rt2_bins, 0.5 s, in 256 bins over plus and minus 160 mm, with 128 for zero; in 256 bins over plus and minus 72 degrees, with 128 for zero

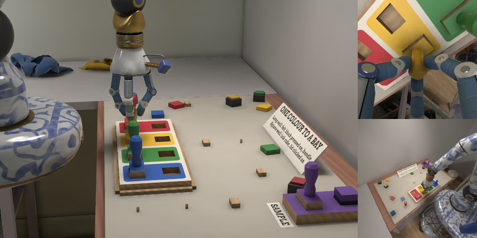R 339 118 106, 0 0 -100, -94 -35 0, 19, tips 0 -17 146, 15 9 146, -16 9 145. Base. Camera 296 -1082 507, 12 94 -33, 99 -12 0

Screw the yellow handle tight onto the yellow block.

0 128 128 124 128 128 105 247 128 128 128 128 128 128 128 128 128 128 128 128
